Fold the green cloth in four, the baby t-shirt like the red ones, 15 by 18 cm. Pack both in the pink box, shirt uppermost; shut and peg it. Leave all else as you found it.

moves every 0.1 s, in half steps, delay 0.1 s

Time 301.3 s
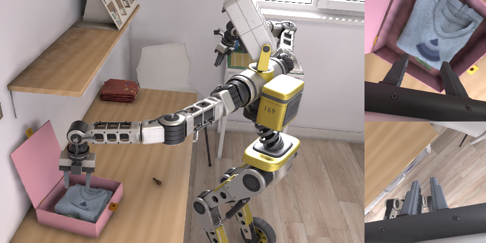C533 R561700696475595517557500582018e643654708 L431730485491600498599509509056e509671493

L487518497492532494500
L487516497493532496500
L489516499495528495500
L491512498495520495500
L493508498497514497500
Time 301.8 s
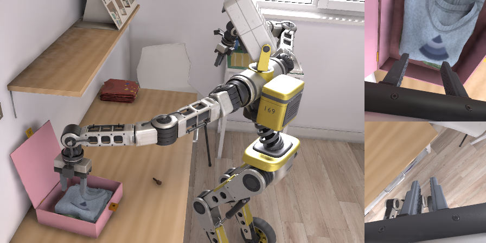C533 R561700696475595517557500582018e643654708 L428735484495600494598504480056e502677500

L498504499
hold
hold
hold
L500504498496500501500
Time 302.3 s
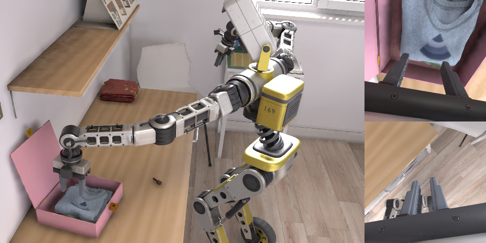C533 R561700696475595517557500582018e643654708 L428735484496600494597503476056e500678502

L497510497491500504500
L497518495487500505500
L499524494483502506500
L496526491481502507500
L496526491481500507500
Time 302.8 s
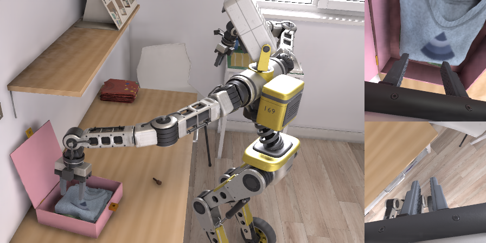C533 R561700696475595517557500582018e643654708 L427740483491598483597504475056e503677499

L495526489485500506500
L495526489489500505500
L497526488
L497526486498500500500
L496524484
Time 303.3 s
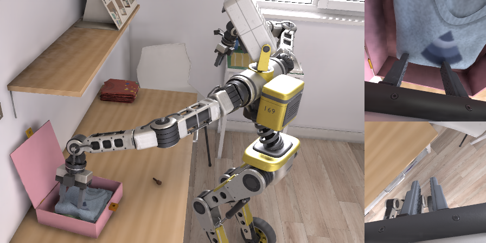C533 R561700696475595517557500582018e643654708 L426747480488595473597505475056e503679499

L496524484
L497522486
L498522492
L499518494
L500514498
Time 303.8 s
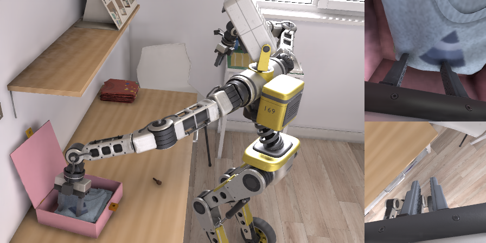C533 R561700696475595517557500582018e643654708 L425753476488595473597505474056e501682502

hold
L500502500
hold
hold
L500488500500500500494
L500474500
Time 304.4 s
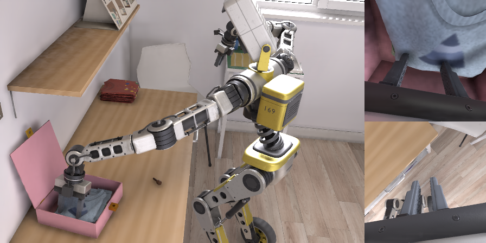C533 R561700696475595517557500582018e643654708 L425754476488595472597505474056e501683503

L502460501504496499500
L505452503508492500500
L507452504511482503500
L508458508512474507500
L509464510513470509500
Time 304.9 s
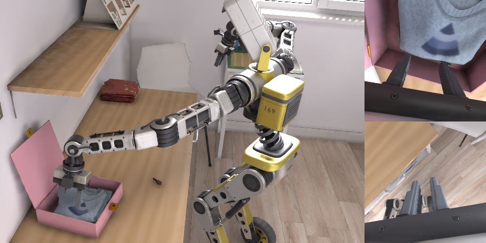C533 R561700696475595517557500582018e643654708 L426743477488597477598508484050e503679500

L511466512515468509500
L514468513515468509500
L514472513515468509500
L513474511515470509500
L511476510514470507500
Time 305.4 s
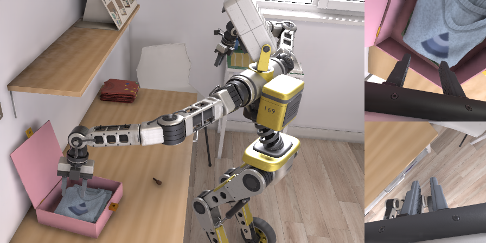C533 R561700696475595517557500582018e643654708 L429734480485598486597517515050e508672494

L511478510514468505500
L509478512514468505500
L511478510514468507500e517488485
L510480508514468507500e519494485
L511482510514468505500e518488489
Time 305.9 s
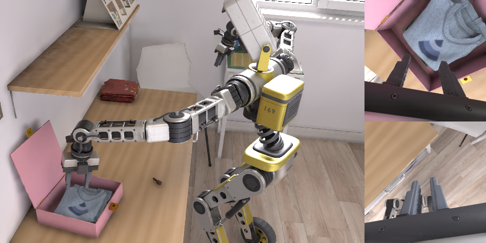C533 R561700696475595517557500582018e643654708 L432728483483598494587518545050e513667490

L511482510514468505500e518484489
L510482508512468505500
L509482510512468505500
L509484510514468505500
L510484508514468505500
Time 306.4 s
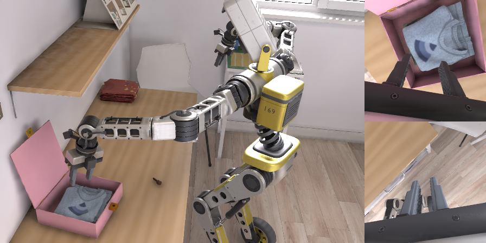C533 R561700696475595517557500582018e643654708 L435723486479598499569515571050e518664487

L508484508514468505500
L508484508514466505500
L509486510513468503500
L508486508513468503500
L506488507513470503500
